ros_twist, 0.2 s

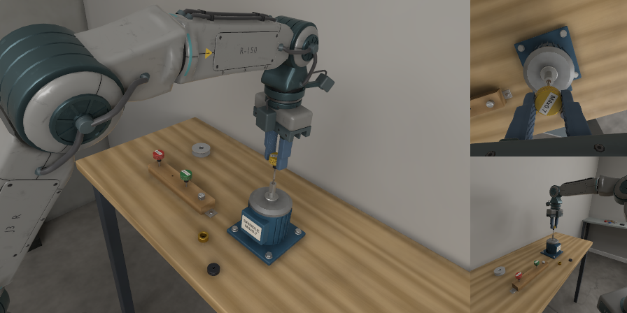R 286 -498 1071, 1 -2 -100, -93 -38 0, 28. Base. Camera -243 -315 1437, 82 -16 -55, -15 -99 5

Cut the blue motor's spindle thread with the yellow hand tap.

twist: {linear: {x: -0.002, y: 0.002, z: -0.001}, angular: {x: 0.02, y: -0.03, z: -1.06}}
gripper: {position: 0.000}
cmd_vel: {linear: {x: 0.000, y: 0.000}, angular: {z: 0.00}}
